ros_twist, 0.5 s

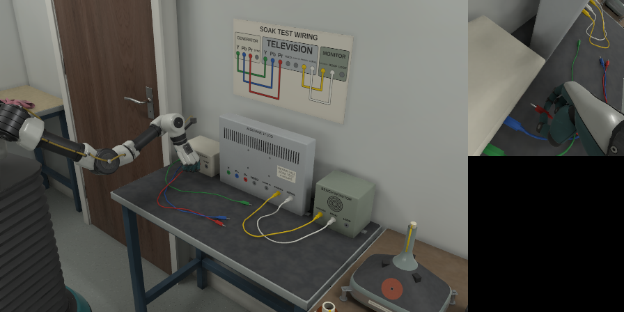R 548 -523 820, 19 30 -93, -20 -92 -34, 1, tips 21 34 107, 20 55 108, 7 45 62, -10 43 56, -22 42 51. Base. Camera -855 -1408 1703, 81 39 -44, 43 -90 0

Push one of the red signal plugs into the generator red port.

twist: {linear: {x: 0.009, y: -0.003, z: 0.001}, angular: {x: 0.00, y: 0.00, z: 0.02}}
gripper: {position: 0.000}
thumb: {thumb_x: 0.000, thumb_y: 0.000, thumb_z: 0.000}
index: {index_x: 0.000, index_y: 0.000, index_z: 0.000}
middle: {middle_x: 0.000, middle_y: 0.000, middle_z: 0.000}
ring: {ring_x: 0.000, ring_y: 0.000, ring_z: 0.000}
little: {little_x: 0.000, little_y: 0.000, little_z: 0.000}
cmd_vel: {linear: {x: 0.000, y: 0.000}, angular: {z: 0.000}}
